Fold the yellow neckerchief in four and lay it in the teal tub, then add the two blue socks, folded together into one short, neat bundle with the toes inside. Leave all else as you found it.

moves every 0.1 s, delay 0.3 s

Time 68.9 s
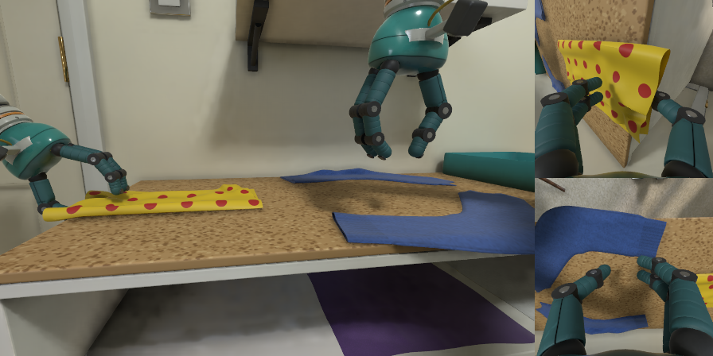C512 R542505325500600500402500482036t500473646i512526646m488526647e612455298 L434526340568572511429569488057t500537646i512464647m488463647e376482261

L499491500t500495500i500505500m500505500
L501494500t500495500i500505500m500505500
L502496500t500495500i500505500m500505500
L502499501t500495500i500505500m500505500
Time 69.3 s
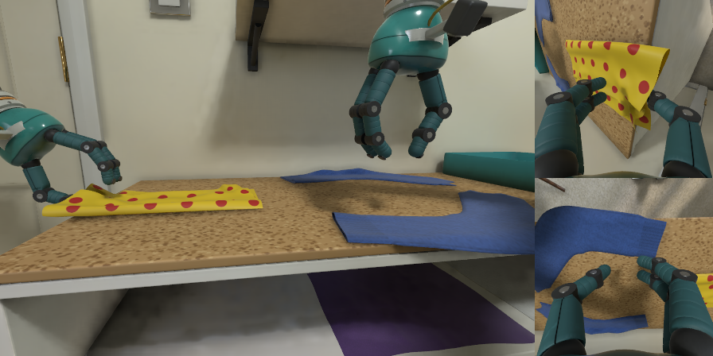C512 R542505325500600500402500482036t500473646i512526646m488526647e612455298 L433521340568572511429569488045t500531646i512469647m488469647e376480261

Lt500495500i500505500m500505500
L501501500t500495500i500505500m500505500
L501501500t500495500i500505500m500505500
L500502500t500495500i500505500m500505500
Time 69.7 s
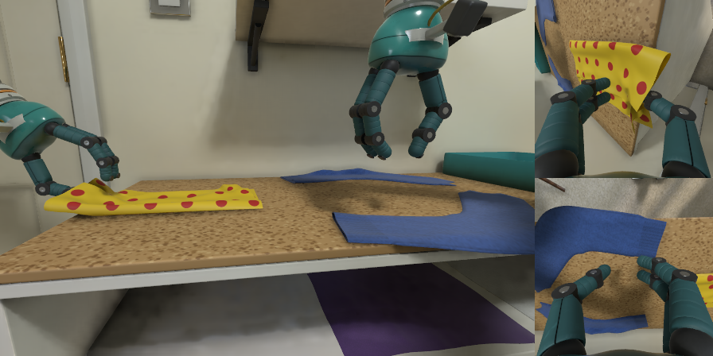C512 R542505325500600500402500482036t500473646i512526646m488526647e612455298 L434520340568572511429569488034t500526646i512475647m488475647e376480261

Lt500495500i500505500m500505500
L499502500t500495500i500505500m500505500
L499502500t500495500i500505500m500505500
L498502500t500495500i500505500m500505500
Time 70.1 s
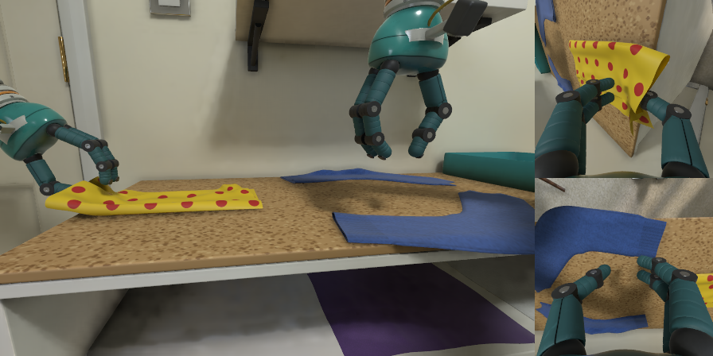C512 R542505325500600500402500482036t500473646i512526646m488526647e612455298 L434520340568572511429569488022t500520646i512481647m488480647e376480261

L498502500t500495500i500506500m500505500
L497502499t500495500i500506500m500506500
L497502499t500495500i500506500m500506500
L498502500t500495500i500506500m500506500
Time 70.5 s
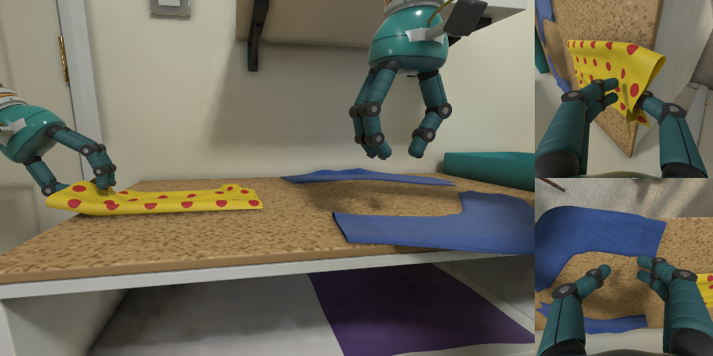C512 R542505325500600500402500482036t500473646i512526646m488526647e612455298 L433521340568572511429569488011t500514646i512486647m488486647e376480261

L499502500t500495500i500506500m500506500
Lt500495500i500506500m500506500
Lt500495500i500506500m500506500
Lt500497499i500503499m500503499
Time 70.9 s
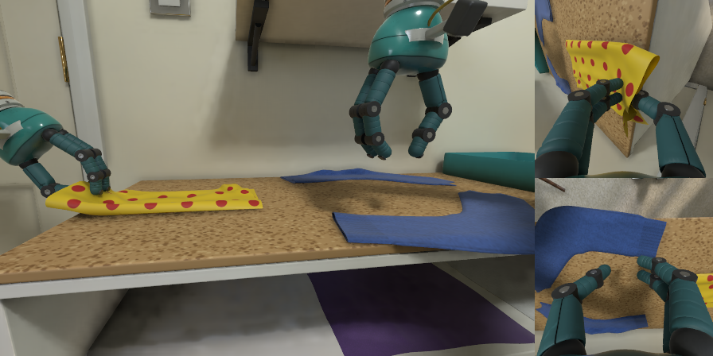C512 R542505325500600500402500482036t500473646i512526646m488526647e612455298 L432522340568572511429569488000t500508646i512493647m488492647e375481261

Lt500493497i500507497m500506497
Lt500488495i500510496m500509496
Lt500487494i500511495m500511495
hold
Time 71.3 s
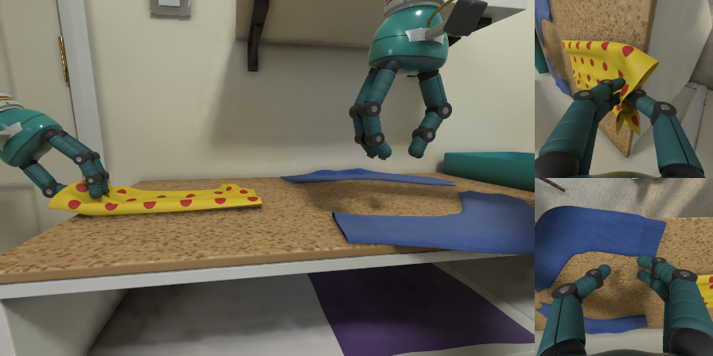C512 R542505325500600500402500482036t500473646i512526646m488526647e612455298 L432522340568572511429569488000t500508647i512494648m488494648e375481260

hold
hold
hold
hold
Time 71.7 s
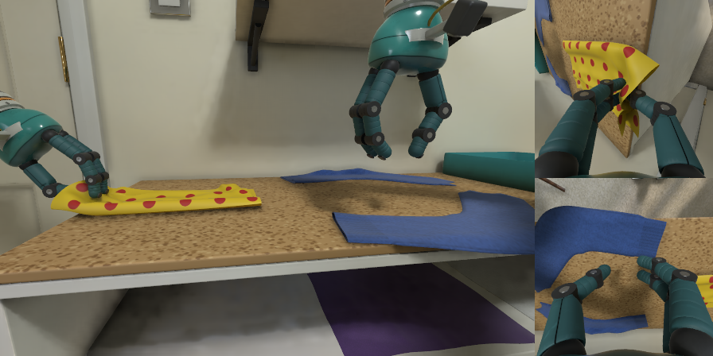C512 R542505325500600500402500482036t500473646i512526646m488526647e612455298 L432522340568572511429569488000t500507647i512495648m488495648e375481260

L502495501500500505500
L505490501499500510500
L510484501497500514500
L513481501497500517500
L515478503497500518500
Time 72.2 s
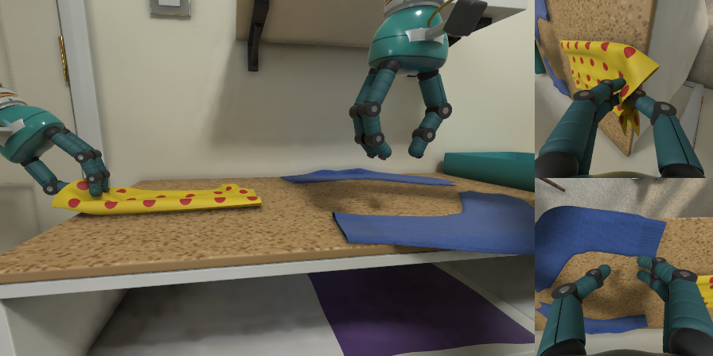C512 R542505325500600500402500482036t500473646i512526646m488526647e612455298 L433520340563577511424564488000t500507647i512495648m488495648e376478262

L517478503497500518500
L519479503497500518500e522477525
L521480503497501519500
L523482504497501519500
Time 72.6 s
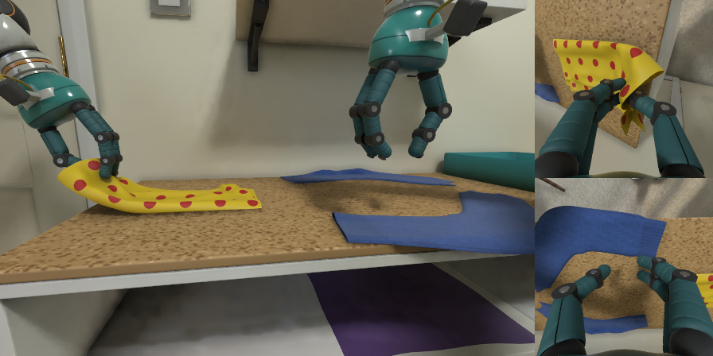C512 R542505325500600500402500482036t500473646i512526646m488526647e612455298 L439512341541591507410542485000t500507647i512495648m488495648e382470271

L525485505497500518500
L527488505499499518500
L528491504501500518500
L523495503503500516500
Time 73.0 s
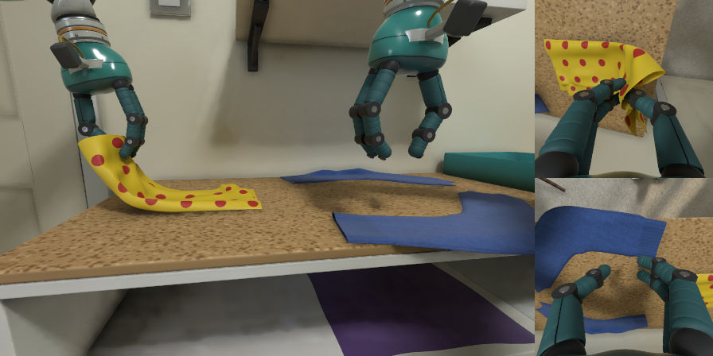C512 R542506325500600500402500482036t500473646i512526646m488526647e612455298 L448504343515599502402515484000t500507647i512495648m488495648e395462282

L518499502504500512500
L515501501505500510500
L516503502505500509500
L521509503507500511500e524496510
